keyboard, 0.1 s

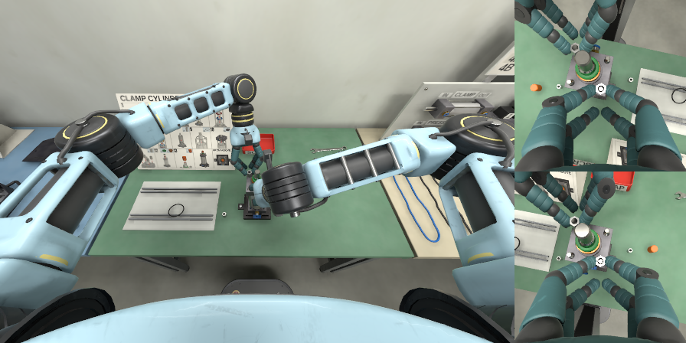R 26 433 236, -9 89 45, 98 0 20, 9, tips 19 -12 131, 19 13 130, -19 10 130, -19 -8 130. L -26 434 323, 8 89 -45, -98 -1 -20, 9, tips 18 13 130, 19 -12 130, -19 -9 130, -19 9 130. Base. Head 0 54. Camera 622, 0 81 58, 100 0 0

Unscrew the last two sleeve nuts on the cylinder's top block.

R> x9 thumb 0 3 -2 index 0 -4 -2 middle 0 -4 -2 ring 0 4 -2 L> x9 thumb 0 -3 -1 index 0 4 -2 middle 0 4 -2 ring 0 -3 -2
